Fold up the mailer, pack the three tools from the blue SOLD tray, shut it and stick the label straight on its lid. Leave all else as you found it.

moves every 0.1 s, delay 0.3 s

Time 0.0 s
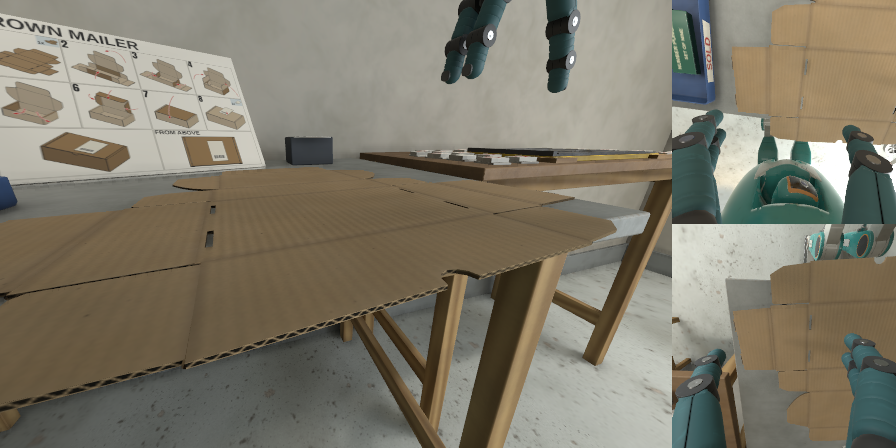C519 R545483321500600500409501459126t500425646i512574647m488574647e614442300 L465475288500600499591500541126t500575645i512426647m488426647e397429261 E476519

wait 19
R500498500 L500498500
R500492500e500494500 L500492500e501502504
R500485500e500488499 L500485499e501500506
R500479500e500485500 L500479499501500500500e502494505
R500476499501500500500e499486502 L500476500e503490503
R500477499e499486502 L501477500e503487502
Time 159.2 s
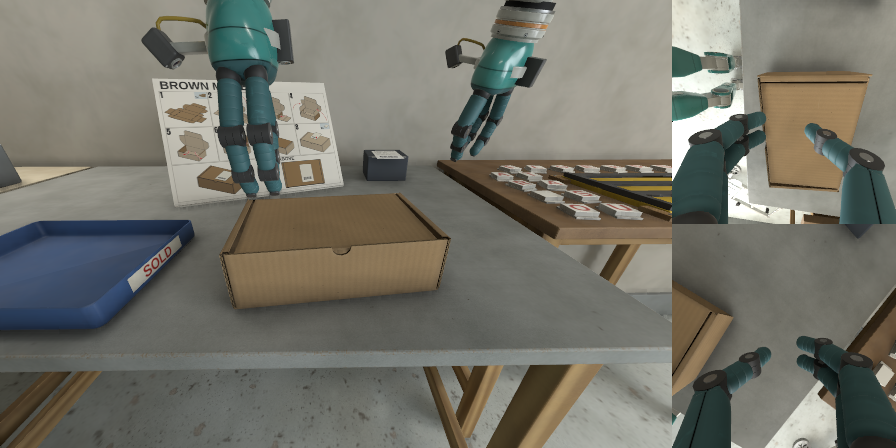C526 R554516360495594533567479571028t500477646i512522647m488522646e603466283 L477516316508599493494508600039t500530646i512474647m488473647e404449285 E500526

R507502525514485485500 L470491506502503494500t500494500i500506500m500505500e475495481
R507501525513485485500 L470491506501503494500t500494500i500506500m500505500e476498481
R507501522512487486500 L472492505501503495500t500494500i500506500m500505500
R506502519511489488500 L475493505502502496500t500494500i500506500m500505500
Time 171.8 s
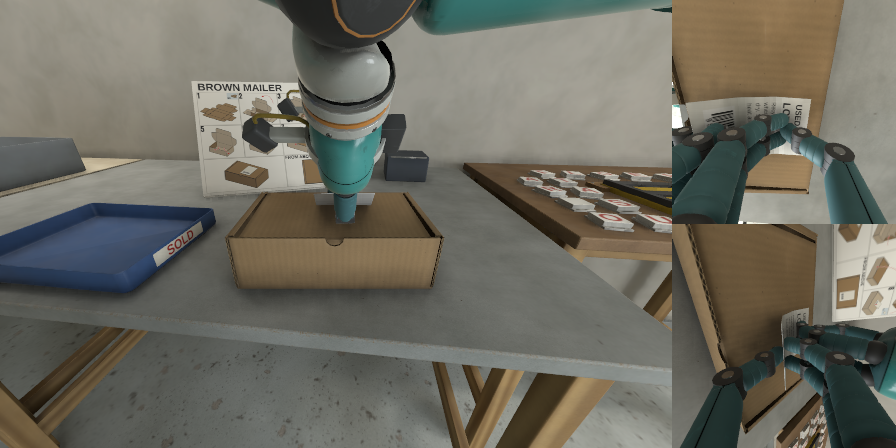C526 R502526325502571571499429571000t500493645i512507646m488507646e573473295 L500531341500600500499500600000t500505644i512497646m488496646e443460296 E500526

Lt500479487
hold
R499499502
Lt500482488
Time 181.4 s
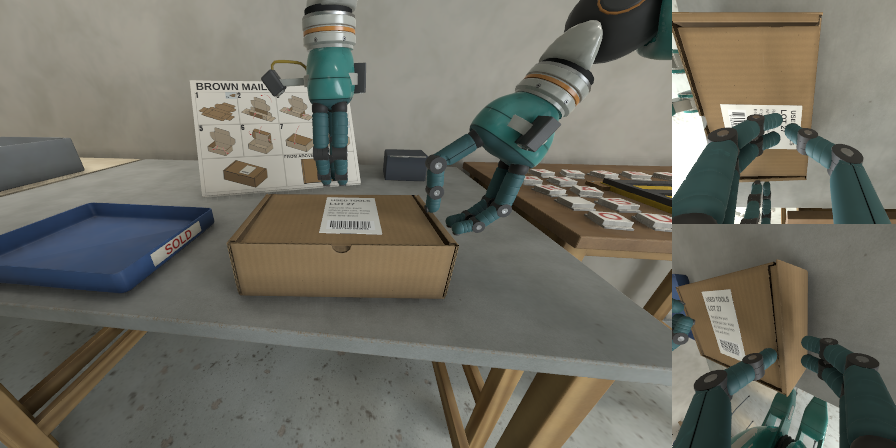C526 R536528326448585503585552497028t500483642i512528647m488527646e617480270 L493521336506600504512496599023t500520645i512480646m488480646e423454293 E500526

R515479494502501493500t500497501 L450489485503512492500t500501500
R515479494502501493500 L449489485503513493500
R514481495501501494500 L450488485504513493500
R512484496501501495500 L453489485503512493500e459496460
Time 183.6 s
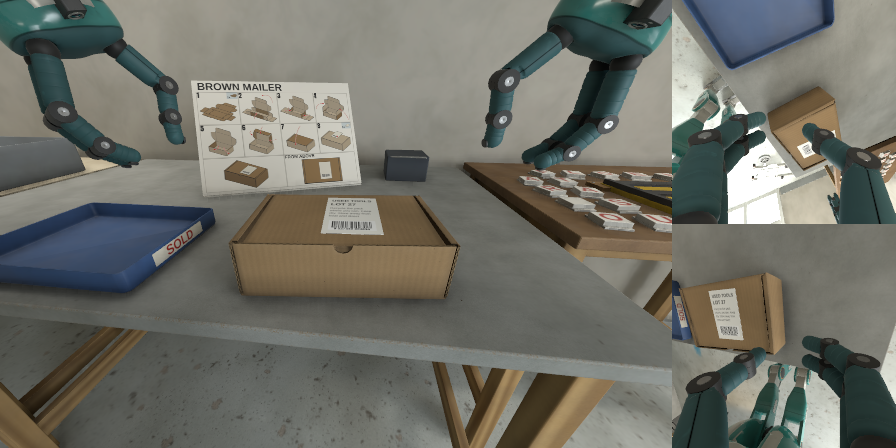C526 R549509320466594510594534497040t500471645i512528647m488528646e623465265 L447510321534594508547476585040t500529646i512472647m488472646e376451261 E500526

hold
hold
hold
hold
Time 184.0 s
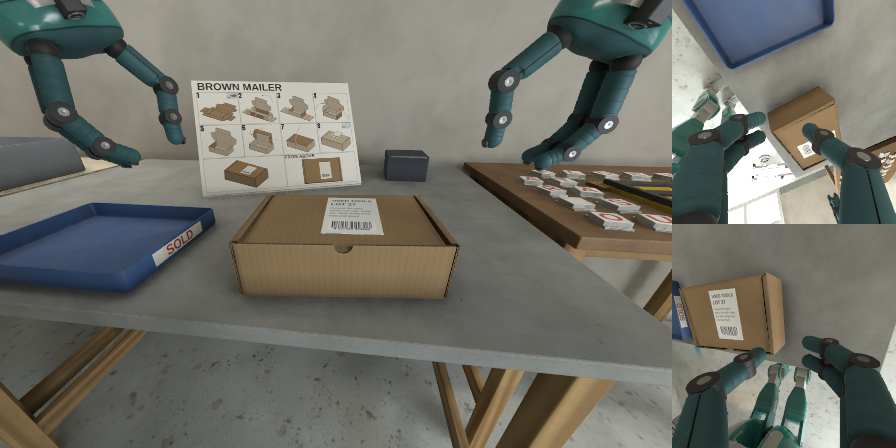C526 R549509320466594510594534497040t500471645i512528647m488528646e623465265 L447510321534594508547476585040t500529646i512472647m488472646e376451261 E500526

done
